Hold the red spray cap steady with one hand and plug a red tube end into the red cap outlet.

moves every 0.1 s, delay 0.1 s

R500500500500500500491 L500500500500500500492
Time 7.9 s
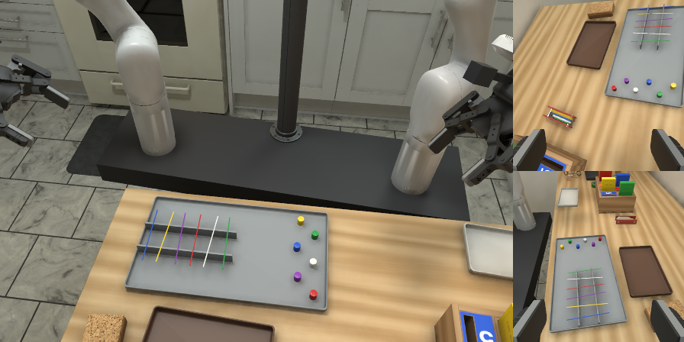C548 R423609370582553477475498403085e396536450 L569615355436570469484528595085e587530445

R505502497500503502500 L495502498501500500500
R513506493500509505482 L488505495502501499485
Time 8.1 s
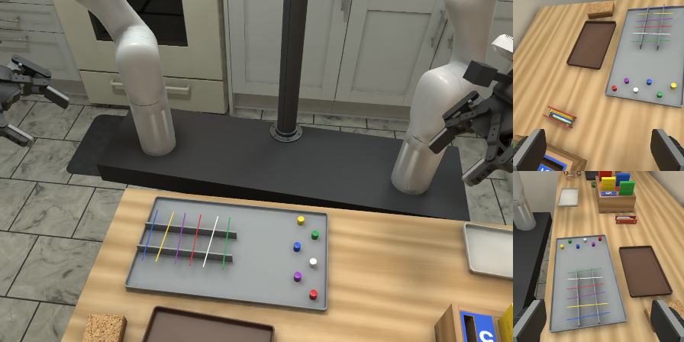C548 R423609370582553477474498403085e396536450 L569615355436570469484527595085e587530445

R521511490501513508500 L481508493502502499500
R525514487501515508473 L475511491503502499489
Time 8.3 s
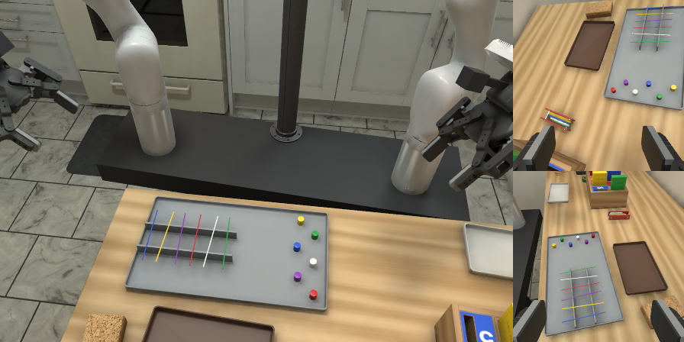C548 R427611368577556471466497406085e401533451 L566616353436571471485526595070e588530444

R529516486500516508500 L472514489503502499500
R530517486500517508478 L472515489503502499492
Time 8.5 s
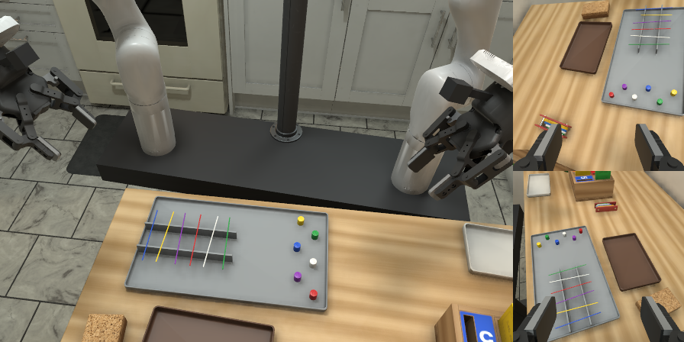C548 R433614365570561463456495410064e412530453 L560619351436572474487523596062e590530442

R529518487500517507500 L474517491503501499500
R528520487499517506491 L475519491502501499492
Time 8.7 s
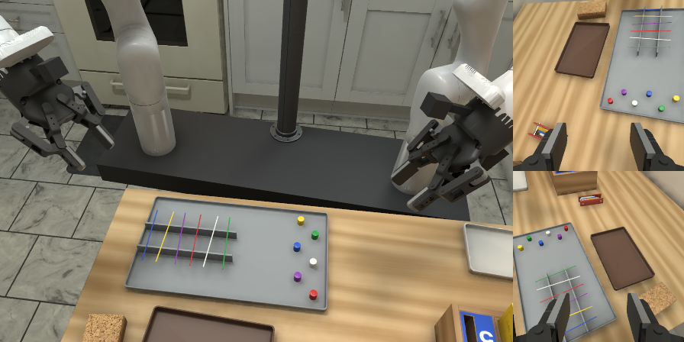C548 R438617363564564457449493415050e424529456 L555622349436573476488521597055e593529437

R528521489499517506500 L477522491502502499500
R527521490500517505490 L478523492503502499491
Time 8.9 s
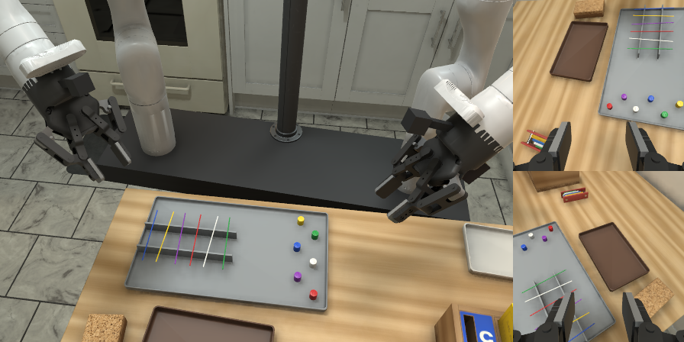C548 R446623359553567448436490423041e435528459 L548627346436574479490519598047e595528432

R526522491500517504500e542505512 L480525493503501499500
R524523492500516503500e542507509 L482525493502501499500
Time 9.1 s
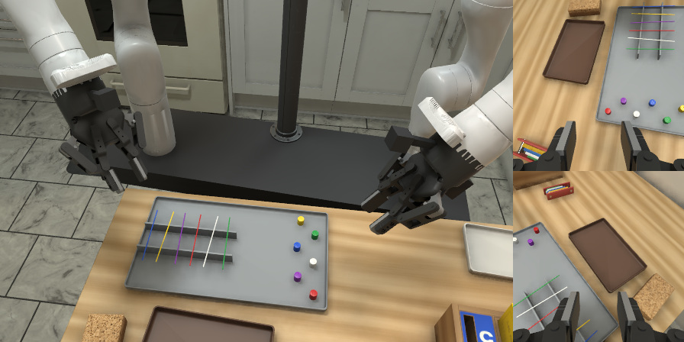C548 R452628357544569442428489432032e444529462 L544633344437575482492516598039e597528425

R521522495500514503491e536507505 L485527494502501499493
R514519497500512502500e524505504 L485529495503502499500
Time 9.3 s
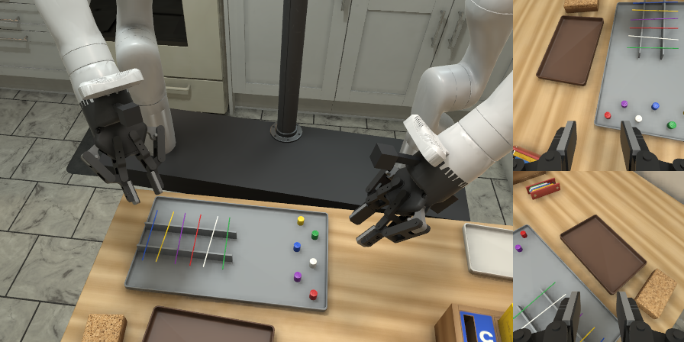C548 R457632356538569439422488438032e451530464 L541637343437576484493515599039e599528418

R511515498500510501500e514503502 L487531496503502499492
R511514498500508500500e509502500 L489531495502501499500
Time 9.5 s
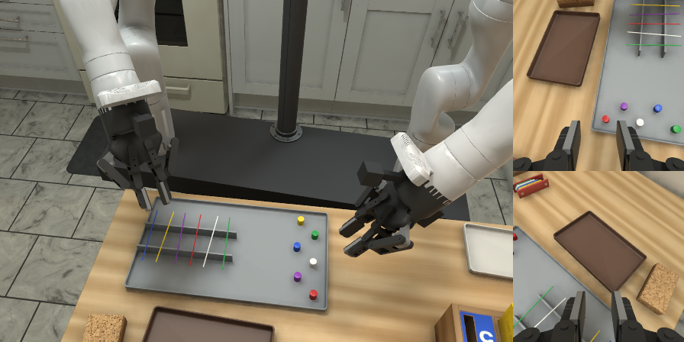C548 R460637355530570435416487447023e456531464 L537645341437577488495511599029e600529409

R511515499500508500491e510502498 L492531497503501499500
R509516499501509500500 L494532497503502499500
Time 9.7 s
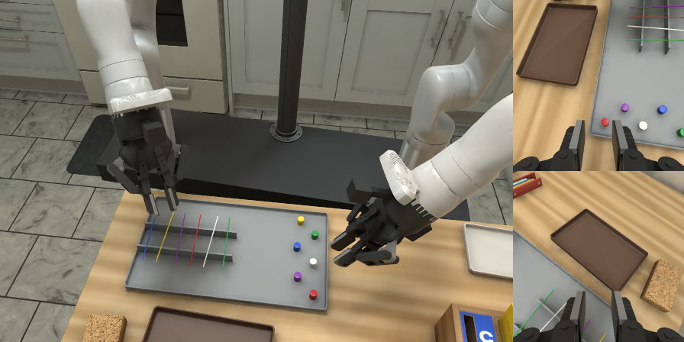C548 R463640355526570434413487452020e457531464 L534652340438578490496509599024e601531400

R509516500501508500500 L494533498502502499500
R508516501501508500500 L496533499503502499500
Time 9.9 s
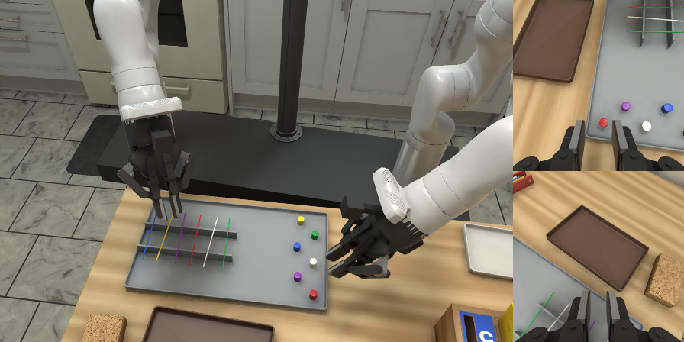C548 R465643354522571433410488458014e461532463 L533660340438578493498507600024e601534391

R509520501501510499500 L498530499503501499500
R510529503502513498500 L499526499502501499500
